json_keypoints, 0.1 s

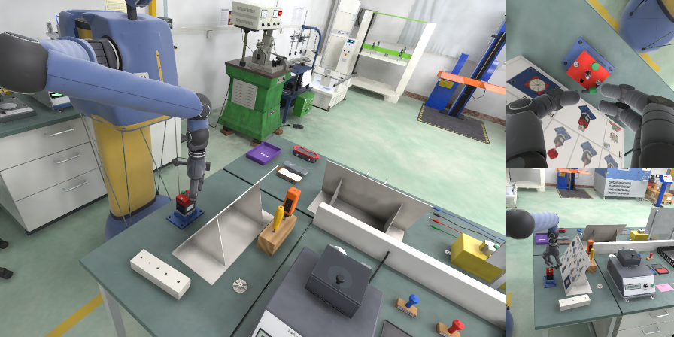R 661 -207 125, -1 0 -100, -61 80 0, 30, tips 0 -27 158, 15 26 161, -15 25 160. Base. Camera 1223 -786 826, -40 72 -57, 81 57 15
{"arm": {"points": [662.5, -207.2, 245.1, 676.5, -227.4, 125.0, 646.1, -187.4, 125.2], "thumb": [0.0, -27.1, 158.4], "index": [15.2, 25.9, 160.5], "middle": [-15.2, 25.4, 160.4]}, "base": [0.0, 0.0, 0.000]}

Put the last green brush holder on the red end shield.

{"arm": {"points": [662.7, -207.6, 241.6, 676.8, -227.8, 121.5, 646.3, -187.9, 121.7], "thumb": [0.0, -26.8, 159.2], "index": [15.2, 26.0, 160.4], "middle": [-15.2, 25.5, 160.3]}}
